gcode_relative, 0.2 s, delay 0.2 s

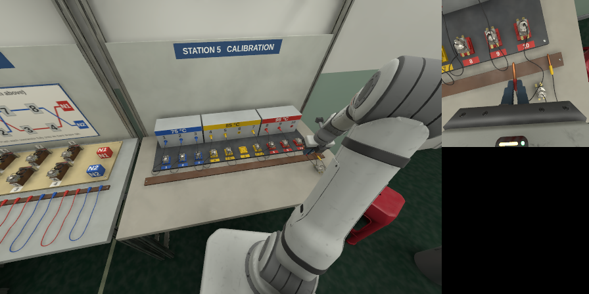R 530 -228 86, 25 2 -97, 9 -100 1, 7. Base. Head 5 46. Camera 2 158 637, 69 6 -72, 9 -100 0

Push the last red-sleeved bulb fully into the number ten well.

G91 G1 X46.1 Y-4.7 Z2.5 A-0.6 B3.2 C3.6 S0.0
